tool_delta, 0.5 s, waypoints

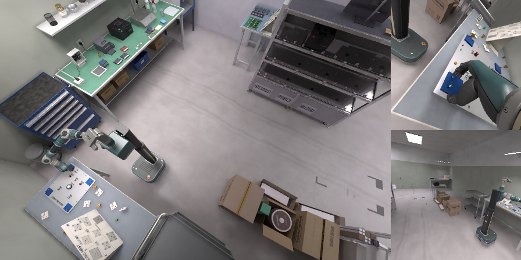R -1306 1706 344, -2 100 -1, 86 1 -50, 53, tips 15 12 124, 23 81 125, 7 81 125, -10 43 56, -22 42 51. Base. Camera 2585, 1 91 42, 100 -1 0

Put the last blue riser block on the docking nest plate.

R500500500500500500506t500496500i500504500m500504500r500500500l500500500 B500500500
